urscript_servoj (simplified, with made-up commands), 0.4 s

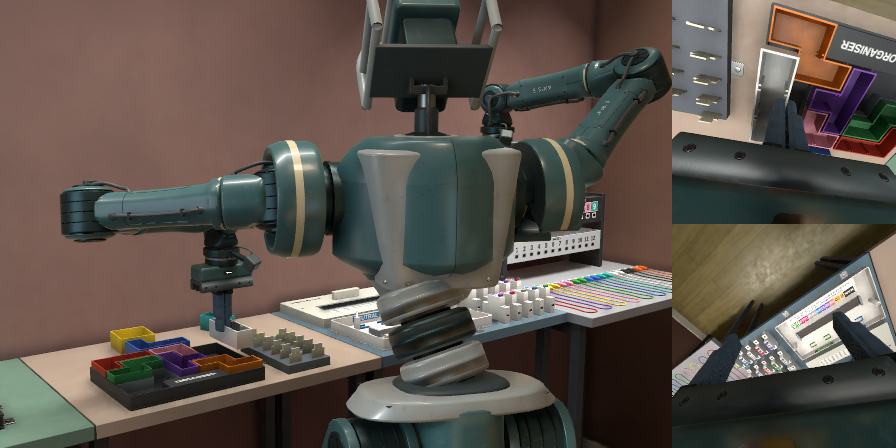R joints -19 132 30 112 -52 80 -143, 385 -288 317, 0 0 -100, 0 100 0, 110. L joints 76 72 -88 126 79 -83 77, 351 291 92, 0 0 -100, -39 92 0, 1. Torso joints 312. Base. Camera -1175 444 516, 96 -24 -15, -24 -97 0
right: servoj([-0.3349, 2.3032, 0.5227, 1.9542, -0.9014, 1.3942, -2.5018])
right: rq_move(0)
left: servoj([1.3179, 1.2645, -1.5381, 2.1927, 1.3848, -1.4495, 1.3380])
left: rq_move(253)
set_torso([0.312])
set_base([0.000, 0.000, 0.0000])

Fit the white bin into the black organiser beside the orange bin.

left: servoj([1.2978, 1.2582, -1.5493, 2.1825, 1.3628, -1.4308, 1.3407])
left: rq_move(255)
set_base([0.000, 0.000, -0.0001])
